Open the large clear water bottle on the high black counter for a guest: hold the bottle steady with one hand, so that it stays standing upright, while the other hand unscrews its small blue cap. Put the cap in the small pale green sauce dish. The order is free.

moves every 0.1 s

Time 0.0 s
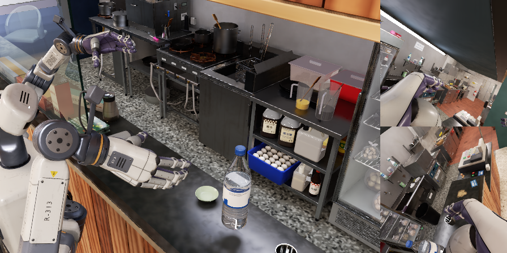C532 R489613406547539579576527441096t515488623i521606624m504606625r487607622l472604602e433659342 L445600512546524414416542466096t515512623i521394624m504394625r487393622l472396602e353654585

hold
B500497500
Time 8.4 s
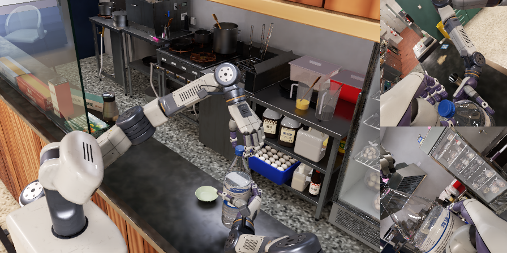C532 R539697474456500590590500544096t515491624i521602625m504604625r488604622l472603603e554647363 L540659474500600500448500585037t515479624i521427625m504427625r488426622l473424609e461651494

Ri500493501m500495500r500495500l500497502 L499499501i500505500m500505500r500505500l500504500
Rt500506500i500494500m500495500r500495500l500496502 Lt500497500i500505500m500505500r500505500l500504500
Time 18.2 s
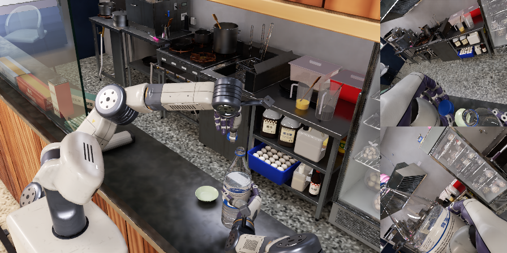C532 R539697475456500590590500544076t515503624i521594626m504594626r487594622l472594607e554647363 L533651482505600507484508402023t516472624i520434626m504435625r488441622l472439609e452625478

L469517532507517496500
L471527530507517495500t502469488
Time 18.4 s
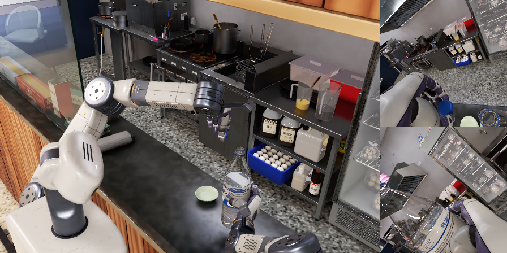C532 R539697475456500590590500544076t515503624i521594625m504594626r487594622l472595607e554647363 L528654487508599510475512404023t516472624i520434626m504435625r488441622l472439609e442624489

L474534525507518495500e453510546
L478540521507518496500e458515539
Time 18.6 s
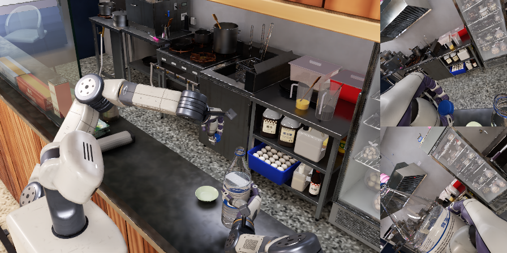C532 R539697475456500590590500544076t515503624i521594625m504594626r487594622l472595607e554647363 L522663494514598515461520410023t515472624i520434626m504435625r488441622l472439609e432626499

L481543517508518496500e463520535
L485546514508518496500e468524532
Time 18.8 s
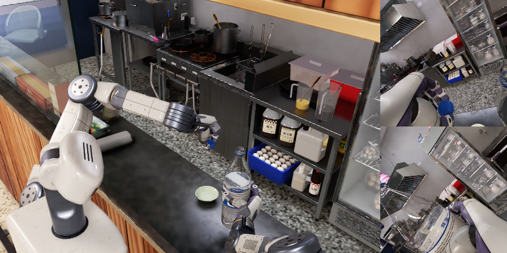C532 R539697475456500590590500544076t515503624i521594625m504594626r487594622l472595607e554647363 L519669497518597518453524415023t515472624i520434626m504435625r488441622l472439609e424630506

L488548511507518495500e472526529
L490550508507518495500e476528526
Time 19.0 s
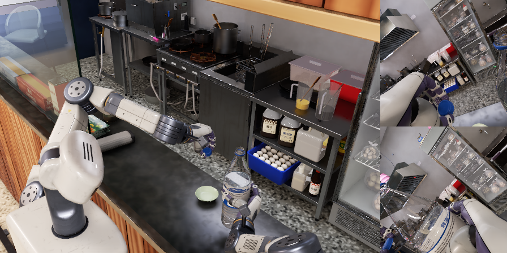C532 R539697475456500590590500544076t515503624i521594625m504594626r487594622l472595607e554647363 L516682500525594521441532426023t515472624i520434626m504435625r488441622l472439609e418635512

L492550506507518495500e479531523
L494550504508518496500e482533521
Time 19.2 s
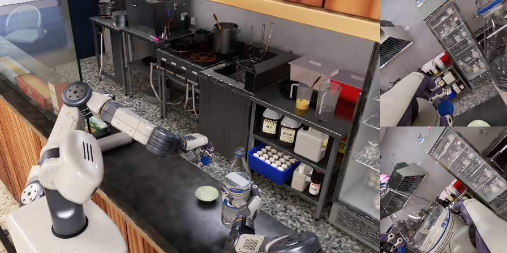C532 R539697475456500590590500544076t515503624i521594625m504594626r487594622l472595607e554647363 L515692501531592522434538436023t515472624i520434626m504435625r488441622l472439609e414641517

L495550502507518496500e485535519
L497546501507516496500e487533517
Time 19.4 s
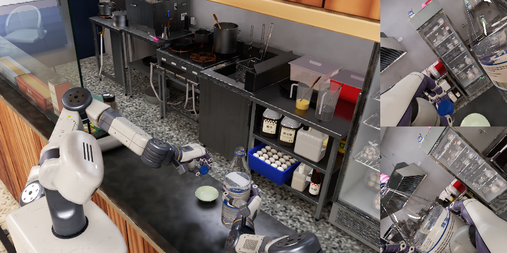C532 R539697475456500590590500544076t515503624i521594625m504594626r487595622l472595607e554647363 L514700501535591523428542444023t515472624i520434626m504435625r488441622l472439609e411649521

L498540501506514496500e488530514
L498531500504511496500e491525509
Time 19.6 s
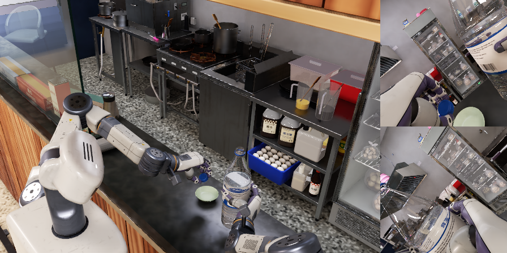C532 R539697475456500590590500544076t515503624i521594625m504594625r487594622l472595607e554647363 L514710502541588523424547456023t515472624i520434626m504435625r488441622l472439609e409655524

L499523500503508497500
L500512500502505499500
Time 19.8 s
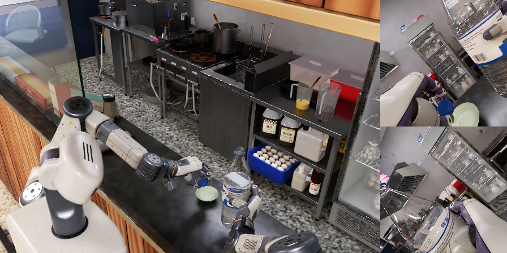C532 R539697475456500590590500544076t515503624i521594625m504594625r487595622l472595607e554647363 L514714502544587522422549460023t515472624i520434626m504435625r488441622l472439609e407659525

L500504500
hold
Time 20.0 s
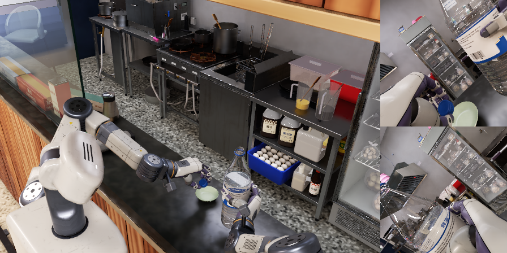C532 R539697475456500590590500544076t515503624i521594625m504594625r487595622l472595607e554647363 L514714501544587522422549462023t515472624i520434626m504435625r488441622l472439609e407660525

hold
Rt500519500i499491501m500495500r501497500 L505504502499500501500
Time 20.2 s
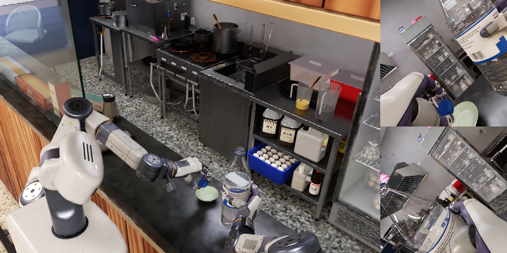C532 R539697475456500590590500544076t515503624i521594625m504594625r487595622l472595607e554647363 L514714502544587522422549461023t515472624i520434626m504435625r488441622l472439609e407660525

Rt501500500i500499500m500499500r500500501l500501500 L509509503498499503500
Rt500498500i500502500m500502500r500502500l500502499 L511516504497499505500
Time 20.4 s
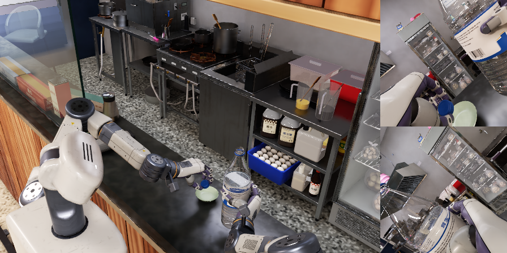C532 R539697475456500590590500544078t515502624i521594625m504594626r488595622l472595607e554647363 L516716502542588521421547460023t515472624i520434626m504435625r488441622l472439609e409660525

Rt500496500i500504500m500504500r500504500l500504498 L509520503497500506500
Rt500489499i500510499m500511500r500509500l500507496 L505519502497500506500
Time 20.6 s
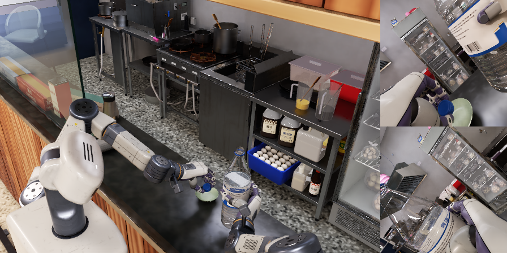C532 R539697475456500590590500544084t515499624i521598625m504597626r487598622l472598606e554647363 L518721503537591519419542459023t515472624i520434626m504435625r488441622l472439609e411661525

Rt500485498i500510499m500511500r500508500l500509496 L501515501498500504500e507500499
Rt500490499i500506499m500507500r500507500l500505497 L500510500498500502500
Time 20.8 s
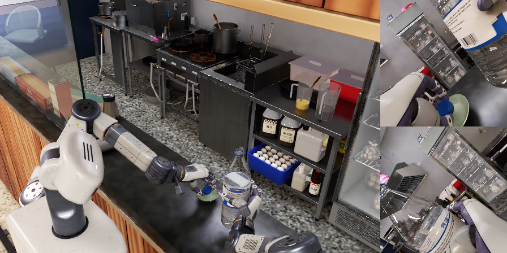C532 R539697475456500590590500544096t515488623i521606624m504606626r487604622l472604602e554647363 L518724503535592517418539459023t515472624i520434626m504435625r488441622l472439609e413662525

Rl500502499 L500506500499500502500
Rt500501501 L500503500
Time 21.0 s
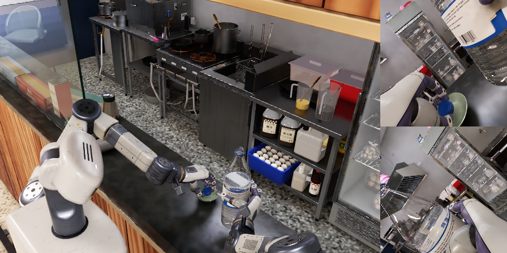C532 R539697475456500590590500544096t515486622i521606624m504606626r487607622l472602603e554647363 L518725503534593517417538458023t515472624i520434626m504435625r488441622l472439609e413661525

hold
hold
